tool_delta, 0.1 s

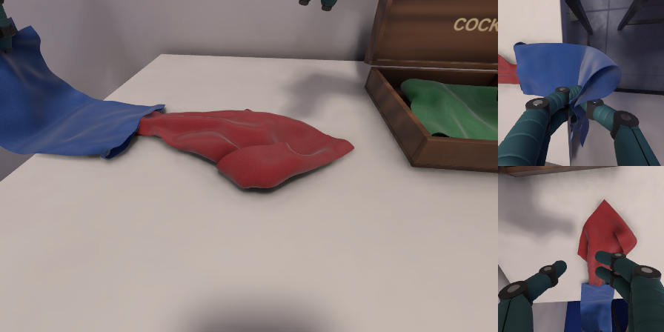R 71 22 307, -17 98 3, -14 1 -99, 37, tips 0 -28 145, 12 26 146, -12 27 146. L -318 78 316, 21 98 -4, -96 21 17, 0, tips 0 5 145, 12 -5 148, -12 -6 147. Base. Head 6 41. Camera 183, 0 66 75, 100 0 0

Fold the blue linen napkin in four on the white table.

R500500501500500500501t500500500i500500500m500500500 L501479500491500502500t500476485i500522488m500518490 B500500500
